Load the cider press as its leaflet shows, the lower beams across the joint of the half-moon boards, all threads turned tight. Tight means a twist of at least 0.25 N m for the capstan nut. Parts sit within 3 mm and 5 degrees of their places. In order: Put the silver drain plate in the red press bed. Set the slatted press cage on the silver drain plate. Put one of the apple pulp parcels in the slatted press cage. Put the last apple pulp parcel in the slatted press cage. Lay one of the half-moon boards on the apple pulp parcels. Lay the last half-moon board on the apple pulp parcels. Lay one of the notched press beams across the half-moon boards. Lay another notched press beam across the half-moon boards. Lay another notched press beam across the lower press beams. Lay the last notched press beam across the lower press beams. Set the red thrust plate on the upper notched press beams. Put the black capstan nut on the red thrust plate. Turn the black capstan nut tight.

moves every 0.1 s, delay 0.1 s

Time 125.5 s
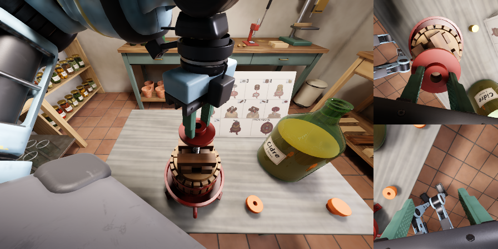C545 R589567246500600500563500422071e628530182 L506550296500600500572500570037e434504323 E530545

L501503500
L502508501
L501509501
L500508500
L500507500
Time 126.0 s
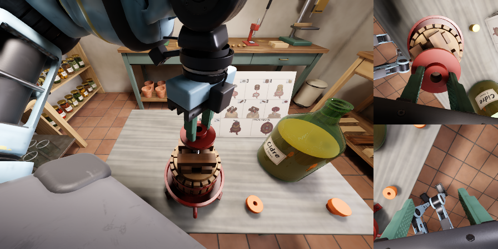C545 R589567246500600500563500422071e628530182 L506554296500600500572500570037e434506324 E530545

L500508500
L500510500
L500513500
L500515500
L500515500
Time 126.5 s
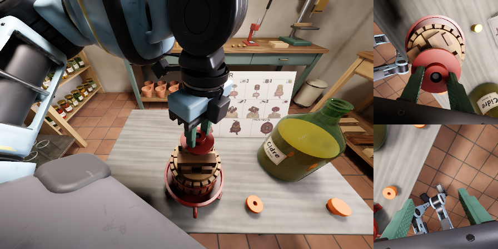C545 R589567246500600500563500422071e628530182 L506560296500600500572500570037e435509326 E530545

L500512500
L500509499
L500506500500499500500e500500500
L500505500e499499500
hold
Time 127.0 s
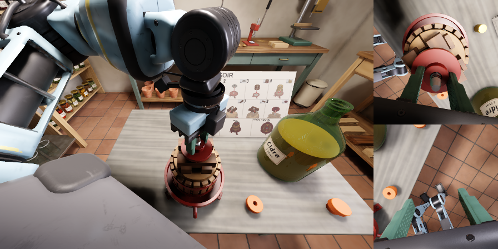C545 R589567246500600500563500422071e628530182 L506566296500600500571500570037e435511327 E530545

L500501499500500500522
L500500500
hold
hold
hold
